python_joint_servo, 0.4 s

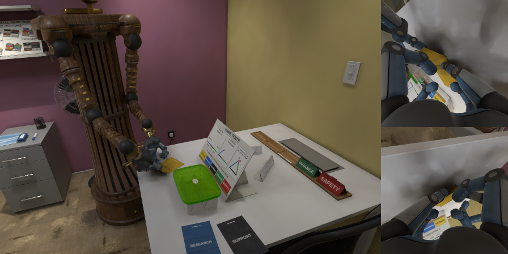R joints -12 21 14 68 29 -100 -107, 641 -59 34, -18 56 -81, -25 77 58, 15, tips 0 0 179, 34 0 132, 0 34 132, -34 0 132. L joints 22 -15 -37 98 -6 -38 25, 605 12 17, 70 -22 -68, -71 -30 -64, 15, tips 0 1 179, 34 0 132, 0 -34 132, -34 0 132. Torso joints 453. Base. Camera 1653 -617 814, -68 60 -42, 67 74 -5
right.servo_j([-0.206, 0.371, 0.247, 1.181, 0.506, -1.737, -1.861])
right.gripper.move(0.015)
right.move_thumb(0.000, 0.000, 0.179)
right.move_index(0.034, 0.000, 0.132)
right.move_middle(0.000, 0.034, 0.132)
right.move_ring(-0.034, 0.000, 0.132)
left.servo_j([0.380, -0.263, -0.645, 1.710, -0.101, -0.668, 0.443])
left.gripper.move(0.015)
left.move_thumb(0.000, 0.001, 0.179)
left.move_index(0.034, 0.000, 0.132)
left.move_middle(0.000, -0.034, 0.132)
left.move_ring(-0.034, 0.000, 0.132)
torso.move(0.453)
base.move(0.000, 0.000, 0.000)

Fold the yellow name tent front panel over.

right.servo_j([-0.241, 0.430, 0.229, 1.155, 0.511, -1.739, -1.803])
right.gripper.move(0.014)
right.move_index(0.035, 0.000, 0.132)
left.servo_j([0.380, -0.262, -0.647, 1.703, -0.099, -0.671, 0.445])
left.gripper.move(0.028)
left.move_thumb(0.000, 0.013, 0.185)
left.move_ring(-0.034, 0.000, 0.133)
